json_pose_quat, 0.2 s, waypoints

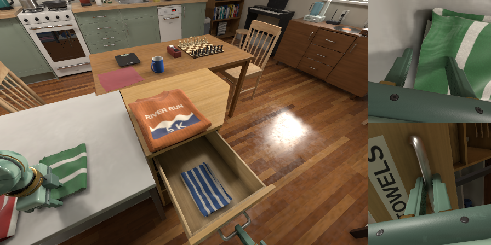R 278 -195 635, 84 42 -35, -31 -17 -93, 12. L 353 408 777, 12 7 -99, 89 43 13, 50. Base. Head 0 46. Camera 184 0 1285, 70 0 -72, 0 -100 0
{"right": {"position": [0.278, -0.195, 0.635], "rotation": [0.481, -0.702, 0.430, -0.302], "gripper": 0.012}, "left": {"position": [0.353, 0.408, 0.777], "rotation": [0.032, 0.532, 0.844, 0.059], "gripper": 0.050}, "base": [0.000, 0.000, 0.000], "head": [0.000, 0.800]}

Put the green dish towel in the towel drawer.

{"right": {"position": [0.282, -0.194, 0.635], "rotation": [0.482, -0.700, 0.430, -0.303], "gripper": 0.006}, "left": {"position": [0.354, 0.410, 0.776], "gripper": 0.045}}
